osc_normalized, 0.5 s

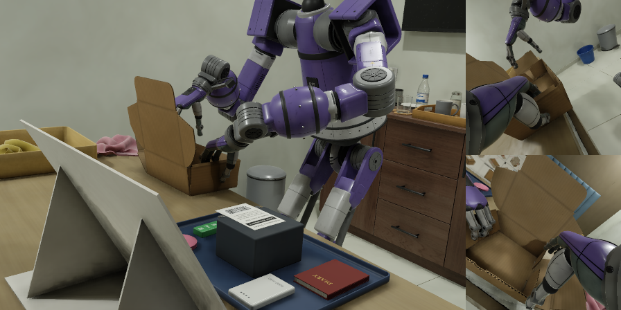R 461 -95 114, 10 1 -99, 99 10 10, 96, tips 15 -12 123, 21 106 124, 4 106 126, -12 107 121. L 470 120 38, 1 -17 -99, -4 98 -17, 29, tips 16 -38 123, 21 -82 125, 4 -83 125, -12 -81 121. Base. Camera 1156 1148 417, -56 -79 -25, -82 57 4

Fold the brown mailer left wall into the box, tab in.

[0.030, -0.005, -0.195, -0.011, -0.008, 0.014, -1.00, 0.000, 0.000, 0.000, 0.000, 0.000, 0.000, 0.000, 0.000, 0.000, 0.000, 0.000, 0.000, 0.000, 0.000, 0.000, 0.000, 0.000, 0.000, 0.63, -0.015, 0.132, 0.067, 0.005, -0.084, 0.014, -0.001, -0.044, 0.004, 0.006, -0.023, 0.002, 0.000, 0.000, 0.000]
